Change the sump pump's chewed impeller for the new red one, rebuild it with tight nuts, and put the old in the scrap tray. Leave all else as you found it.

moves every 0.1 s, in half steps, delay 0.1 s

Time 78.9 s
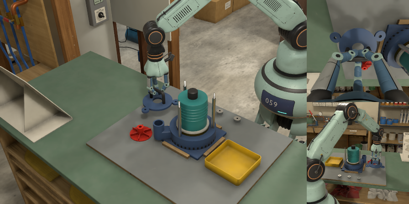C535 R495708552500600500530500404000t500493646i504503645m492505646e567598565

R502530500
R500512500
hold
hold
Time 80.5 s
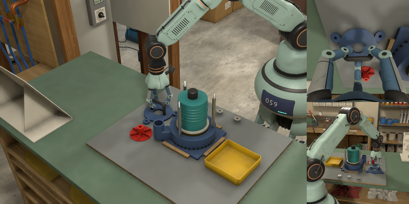C535 R495718552500600500530500404031t500476646i520511647m479512646e564603564

Rm501500500
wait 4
R500504498
hold
hold
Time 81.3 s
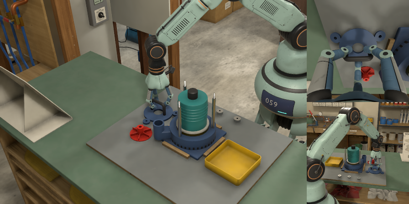C535 R495718552500600500530500404033t500475646i521512647m478513646e563603564

hold
Rt500498500i502501500m499500500
hold
R500496502
R500480502
R500460500
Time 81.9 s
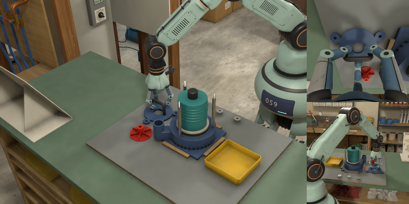C535 R495718552500600500530500404036t500474647i523513647m478513646e563603564

R500436498
R502416500t500494500i505503500m494503500
R500404500t500482500i515509500m484509500
R500400498500502500500t500471500i525515500m475515500
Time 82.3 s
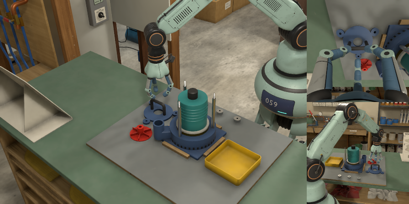C535 R495703552500600500530500404041t500471647i525514647m475514646e568597565

R504398494500510500500t500465500i532519500m468519500
R510398486500516500500t500472500i526515499m474515500
R522406472500518498500
R530412460500520498500m493504499
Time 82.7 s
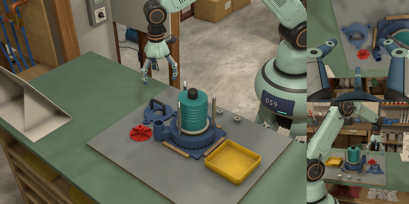C535 R497681550499600500522500402115t500433647i556533647m443533647e576589566

R540426446500520498500
R549442434500518500500
R555460426500518500500
R559474423500520498500
